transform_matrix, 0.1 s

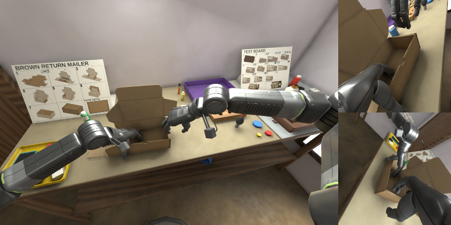R 437 -136 114, 22 -6 -97, 27 96 1, 47, tips 15 16 124, 24 78 126, 6 78 125, -10 40 66, -22 39 60. L 458 57 19, -6 -5 -100, -75 66 1, 96, tips 15 12 122, 21 -105 124, 4 -105 125, -13 -106 122, -28 -104 102. Base. Camera 112 -20 541, 70 -18 -69, -23 -97 2
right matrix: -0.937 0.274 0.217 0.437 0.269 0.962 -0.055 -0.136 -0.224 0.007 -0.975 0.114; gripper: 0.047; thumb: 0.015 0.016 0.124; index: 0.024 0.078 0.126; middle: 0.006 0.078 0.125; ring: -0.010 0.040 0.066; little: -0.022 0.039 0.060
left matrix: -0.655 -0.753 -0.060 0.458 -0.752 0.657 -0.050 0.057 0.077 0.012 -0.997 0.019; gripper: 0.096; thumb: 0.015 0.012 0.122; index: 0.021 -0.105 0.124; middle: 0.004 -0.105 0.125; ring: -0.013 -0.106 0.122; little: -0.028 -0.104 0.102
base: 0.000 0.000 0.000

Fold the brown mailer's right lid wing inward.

right matrix: -0.908 0.407 0.098 0.460 0.406 0.914 -0.032 -0.166 -0.102 0.011 -0.995 0.116; gripper: 0.053; thumb: 0.015 0.012 0.124; index: 0.024 0.082 0.125; middle: 0.006 0.082 0.125; ring: -0.010 0.041 0.066
left matrix: -0.647 -0.753 -0.121 0.452 -0.757 0.653 -0.014 0.060 0.090 0.082 -0.993 0.002; gripper: 0.087; thumb: 0.015 0.010 0.122; index: 0.021 -0.106 0.124; middle: 0.002 -0.097 0.128; little: -0.028 -0.104 0.103
